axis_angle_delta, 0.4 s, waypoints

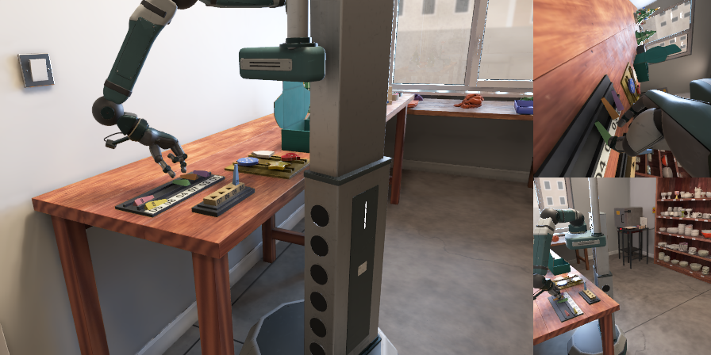R 226 356 55, -51 -11 -86, 10 -99 7, 12, tips 15 28 124, 15 66 125, 6 44 74. Base. Camera -701 922 384, 68 -66 -32, -71 -71 -3

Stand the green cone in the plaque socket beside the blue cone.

position: 0.1 0.0 -3.1; rotation: -0.28 -0.77 -0.57 2.5; gripper: 1.2; thumb: 0.0 0.0 0.0; index: 0.0 0.0 0.0; middle: 0.0 0.0 -0.1
base: 0.0 0.0 0.0
